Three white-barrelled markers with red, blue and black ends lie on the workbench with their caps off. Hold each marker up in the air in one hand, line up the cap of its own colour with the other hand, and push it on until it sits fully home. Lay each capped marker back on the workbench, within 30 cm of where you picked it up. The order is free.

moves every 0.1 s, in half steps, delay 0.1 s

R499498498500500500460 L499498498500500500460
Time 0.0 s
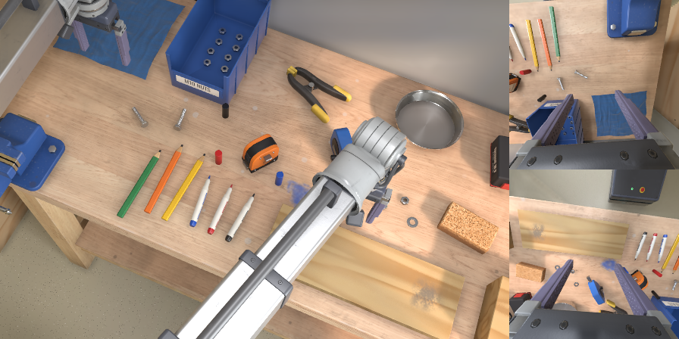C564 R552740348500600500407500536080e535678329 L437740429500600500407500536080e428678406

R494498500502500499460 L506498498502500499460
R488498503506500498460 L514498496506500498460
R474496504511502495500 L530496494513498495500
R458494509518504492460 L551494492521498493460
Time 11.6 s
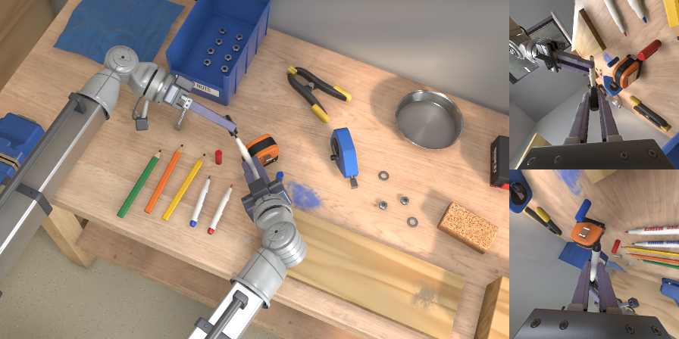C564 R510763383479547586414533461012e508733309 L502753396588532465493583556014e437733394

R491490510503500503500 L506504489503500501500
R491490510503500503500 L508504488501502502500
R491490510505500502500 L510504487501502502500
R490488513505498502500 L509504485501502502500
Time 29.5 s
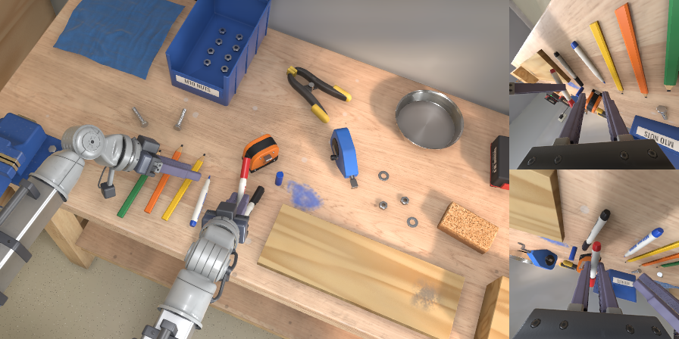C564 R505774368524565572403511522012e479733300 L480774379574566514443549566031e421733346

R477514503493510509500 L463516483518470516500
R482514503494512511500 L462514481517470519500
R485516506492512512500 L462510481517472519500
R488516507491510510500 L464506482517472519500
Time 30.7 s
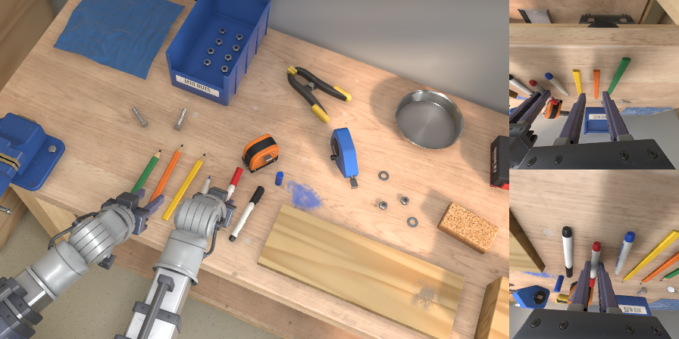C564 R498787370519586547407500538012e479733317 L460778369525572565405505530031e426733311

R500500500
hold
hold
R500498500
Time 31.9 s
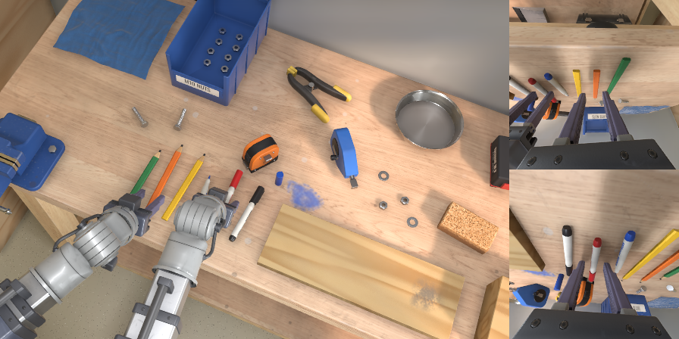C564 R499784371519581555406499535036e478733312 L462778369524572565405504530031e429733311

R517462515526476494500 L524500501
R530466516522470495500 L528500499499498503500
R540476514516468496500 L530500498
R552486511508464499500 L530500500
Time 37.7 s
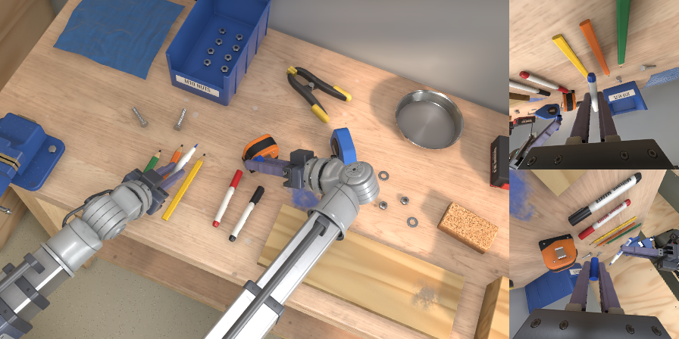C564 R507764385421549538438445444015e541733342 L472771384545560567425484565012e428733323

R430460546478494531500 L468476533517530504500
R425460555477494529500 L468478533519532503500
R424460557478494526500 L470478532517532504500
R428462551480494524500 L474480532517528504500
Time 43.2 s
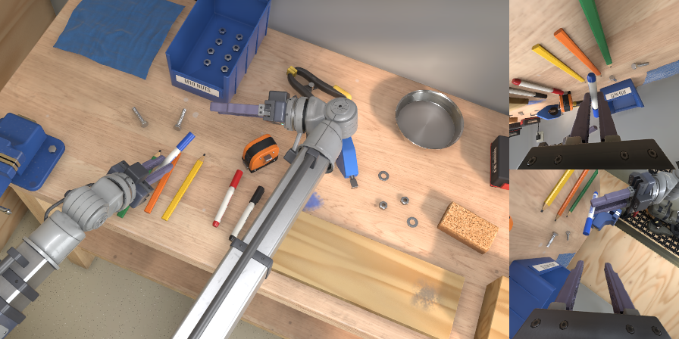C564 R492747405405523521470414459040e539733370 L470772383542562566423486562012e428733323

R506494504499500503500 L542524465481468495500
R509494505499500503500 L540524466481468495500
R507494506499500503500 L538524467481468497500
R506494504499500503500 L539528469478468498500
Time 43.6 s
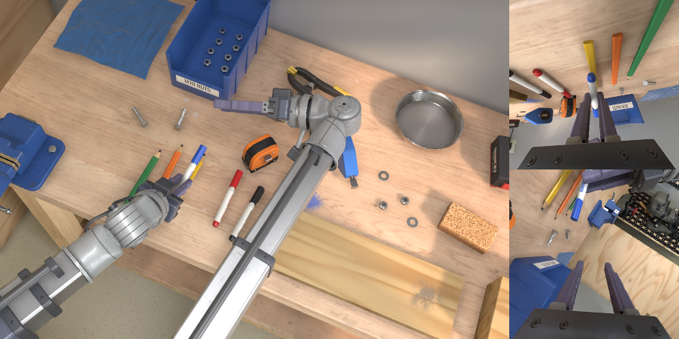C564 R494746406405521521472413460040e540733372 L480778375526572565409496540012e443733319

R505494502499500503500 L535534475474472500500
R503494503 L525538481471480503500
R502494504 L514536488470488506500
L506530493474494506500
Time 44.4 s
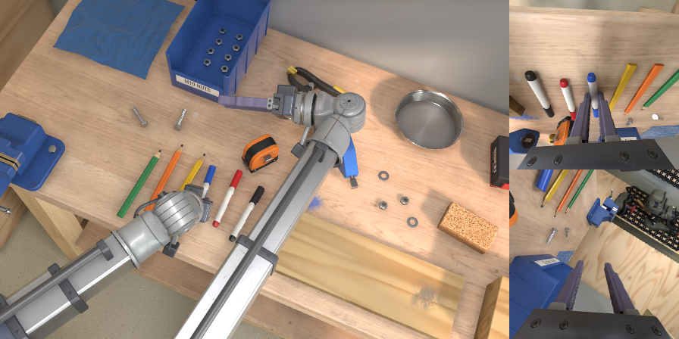C564 R496746407404520520473412461040e542733373 L485788371513587547404500528014e457733326

hold
hold
hold
hold
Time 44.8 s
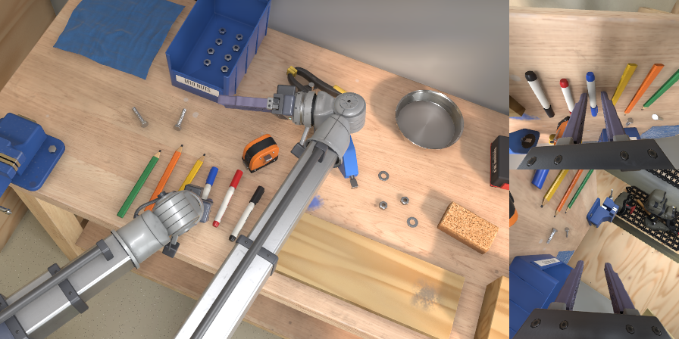C564 R496746407404520520473412461040e542733373 L485788371513587547404500528026e457733326

hold
hold
L497496499504500498514
L498490501507500497500
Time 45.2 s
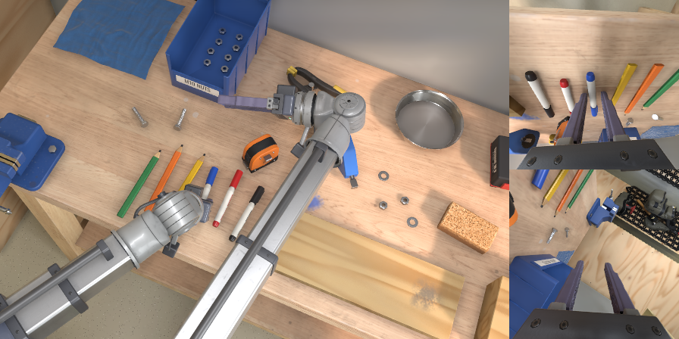C564 R496746407404520520473412461040e542733373 L485787371514587548404500528026e457733326

L498480501516500496500
L500468500523500493500
L499458503531500491500
L499448507535500490500
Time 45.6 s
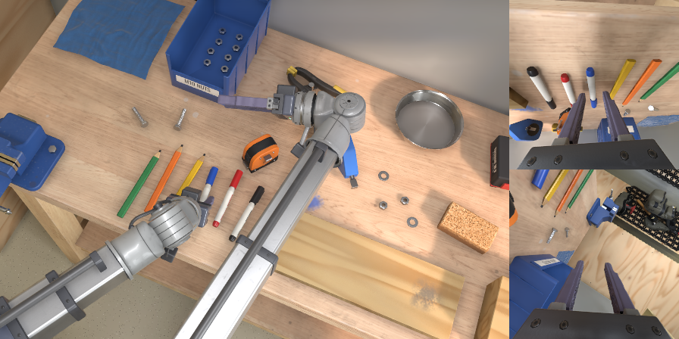C564 R496746407404520520473412461040e542733373 L485782372517578560404500528040e454733319

L502442514537500489500
L504440520535500490500
L506442524533500491500
L505448522528500490500
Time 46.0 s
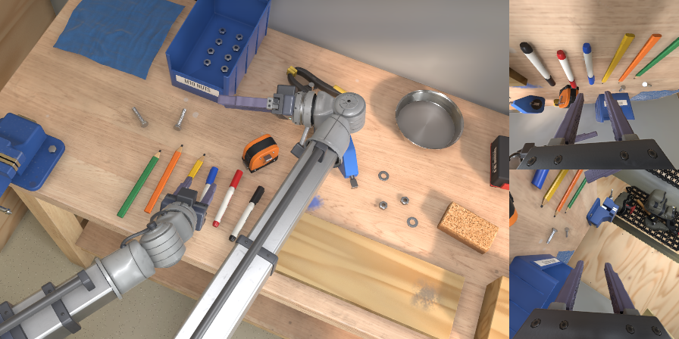C564 R496746407404520520473412461040e542733373 L486770376522559577404500528040e452733313

L503460518521500493500
L500474511514500496500
L500486506
hold
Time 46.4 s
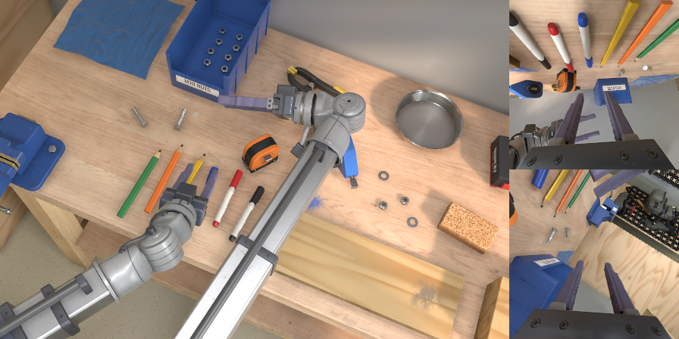C564 R496746407404520520473412461040e542733373 L487764379524550583404500528040e451733312

hold
hold
hold
hold
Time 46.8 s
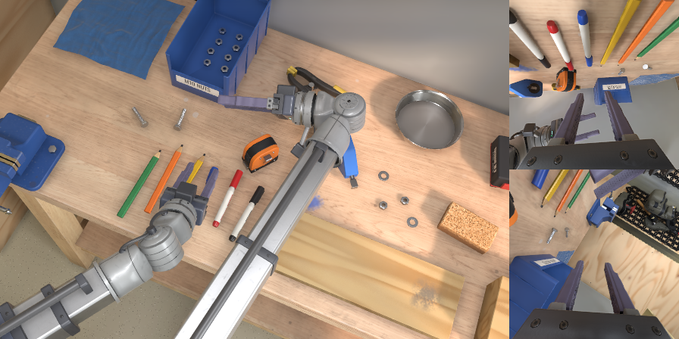C564 R496746407404520520473412461040e542733373 L487764379524550583404500528040e451733312

L497498499
hold
hold
hold
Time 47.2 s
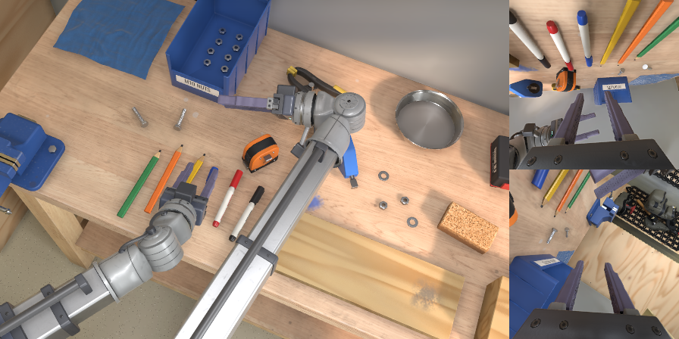C564 R496746407404520520473412461040e542733373 L487764379524550583404500528040e451733312

done
